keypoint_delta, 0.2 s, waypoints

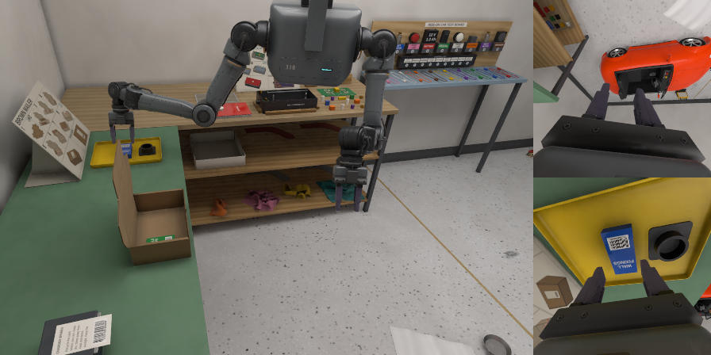R -573 742 1324, -2 97 -24, 96 8 25, 63. L 278 662 831, 0 89 -46, 100 -4 -8, 44. Base. Camera 1632, 3 56 83, 100 -5 0

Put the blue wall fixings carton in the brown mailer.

R495508502506502500506498500 L501499500 B500500501
